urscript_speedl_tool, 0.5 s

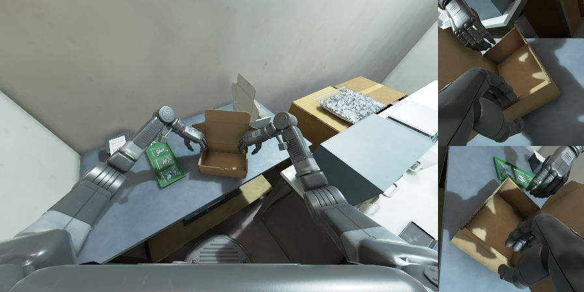R 142 561 428, -4 100 4, -100 -4 6, 31, tips 15 24 124, 21 69 125, 4 70 125, -12 70 121, -27 72 109. L -109 563 447, 4 100 2, -100 4 8, 30, tips 15 -25 124, 21 -70 125, 4 -70 125, -12 -70 121, -28 -72 109. Base. Head 0 50. Camera 663, 0 77 64, 100 0 0

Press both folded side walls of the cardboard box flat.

speedl(in_tool([0.020, -0.025, 0.042, 0.01, -0.01, 0.08]), a=5) # right
rq_move(177) # right
set_thumb([0.000, 0.003, 0.001]) # right
set_index([0.000, 0.000, 0.000]) # right
set_middle([0.000, 0.000, 0.000]) # right
set_ring([0.000, 0.000, 0.000]) # right
set_little([0.000, -0.002, 0.000]) # right
speedl(in_tool([0.002, -0.003, 0.043, 0.00, 0.00, 0.06]), a=5) # left
rq_move(178) # left
set_thumb([0.000, 0.002, 0.000]) # left
set_index([0.000, 0.000, 0.002]) # left
set_middle([0.000, 0.000, 0.000]) # left
set_ring([0.000, 0.000, 0.000]) # left
set_little([0.000, 0.000, 0.000]) # left
set_base([0.000, 0.000, 0.000])
set_head([0.00, 0.00])
